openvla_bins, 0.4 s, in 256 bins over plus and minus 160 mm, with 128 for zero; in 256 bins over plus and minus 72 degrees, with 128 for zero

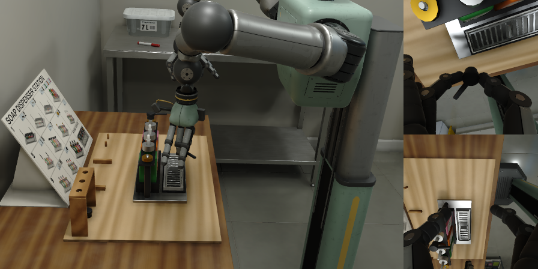R -54 -195 1566, -6 90 43, 99 -1 15, 59, tips 0 -39 145, 23 102 129, 0 37 147, -23 103 129. L -50 43 1299, -6 90 43, 32 -39 86, 19, tips 0 19 144, 23 -87 141, 0 -17 146, -23 -84 143. Base. Camera 764, 6 -90 -43

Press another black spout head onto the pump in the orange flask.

128 128 128 128 128 128 120 128 128 128 128 128 128 128 128 128 128 128 128 75 59 153 131 73 101 8 128 128 128 128 128 128 128 128 128 128 133 130 128 128 128
